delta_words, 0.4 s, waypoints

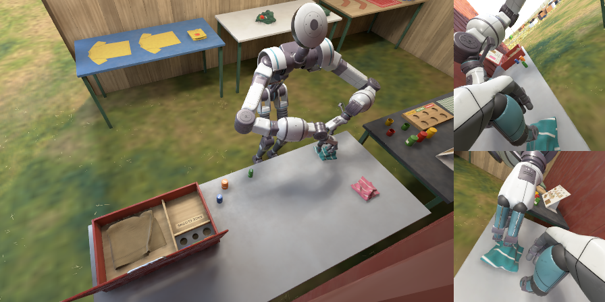R 656 1236 987, -1 100 1, 99 1 10, 40, tips 21 28 154, 30 89 155, 6 88 155. L 697 1228 1101, -5 99 -11, 89 9 44, 39, tips 21 -28 153, 30 -87 155, 6 -88 154. Base. Camera 1369, 0 78 62, 100 0 0

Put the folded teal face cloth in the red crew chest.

R right 26 down 64 away 19 ccw 8 tipleft 1 close 1t500500500i500499500m500500500 L left 28 down 70 near 13 tipnear 2 cw 13 tipright 2 open 1t500501500i500499500m500500500 B500500500
